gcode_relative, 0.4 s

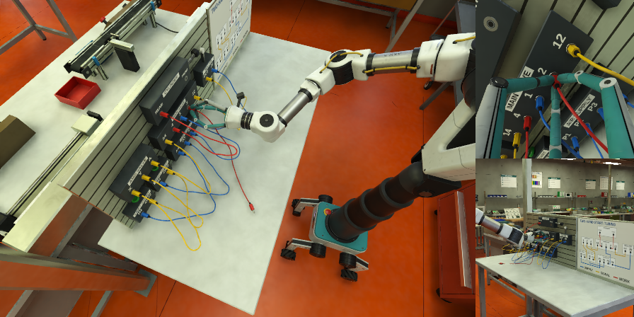R 824 -11 217, 99 -5 -14, -14 0 -99, 6, tips 0 -7 197, 9 6 197, -8 7 198. Base. Camera 492 507 899, 14 -47 -87, -95 -31 2

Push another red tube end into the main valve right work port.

G91 G1 X6.0 Y-0.7 Z0.1 A0.0 B0.0 C0.0 S27.1
